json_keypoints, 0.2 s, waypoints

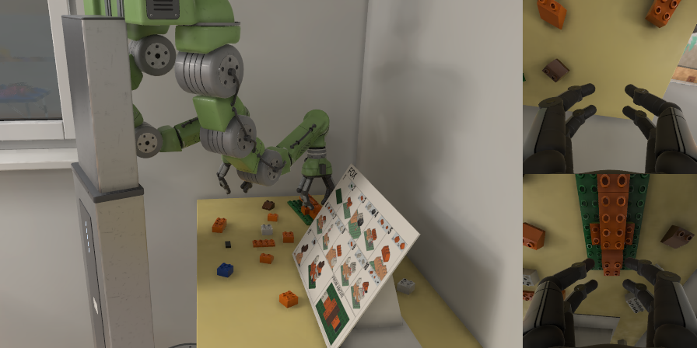R 523 -25 60, -3 -14 -99, 98 -22 0, 42, tips 19 -29 147, 18 29 147, -18 27 146, -18 -27 147. L 343 194 74, -1 0 -100, -97 25 1, 42, tips 19 29 147, 18 -29 147, -18 -29 147, -18 28 146. Base. Camera -354 -1172 654, 48 82 -33, 87 -50 1
{"right": {"points": [526.6, -8.1, 178.9, 492.4, -18.5, 60.2, 553.1, -32.1, 60.2], "thumb": [18.6, -29.1, 146.9], "index": [18.4, 29.1, 146.8], "middle": [-18.4, 27.4, 146.2], "ring": [-18.4, -27.3, 146.8]}, "left": {"points": [343.7, 193.4, 194.0, 313.0, 201.5, 74.2, 373.0, 186.1, 73.8], "thumb": [18.5, 28.8, 146.6], "index": [18.4, -29.2, 146.6], "middle": [-18.4, -28.5, 146.7], "ring": [-18.4, 28.4, 146.3]}, "base": [0.0, 0.0, 0.000]}

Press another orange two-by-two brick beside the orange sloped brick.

{"right": {"points": [502.7, -18.7, 190.3, 471.1, -35.1, 71.6, 532.8, -37.6, 71.6], "thumb": [18.6, -29.5, 146.9], "index": [18.4, 29.3, 146.9], "middle": [-18.4, 28.1, 146.3], "ring": [-18.4, -28.7, 146.3]}, "left": {"points": [343.0, 193.3, 194.2, 312.5, 201.3, 74.4, 372.3, 186.0, 74.0], "thumb": [18.5, 29.4, 146.6], "index": [18.4, -28.6, 146.6], "middle": [-18.4, -28.8, 146.8], "ring": [-18.4, 28.0, 146.4]}, "base": [0.1, 0.1, 0.000]}
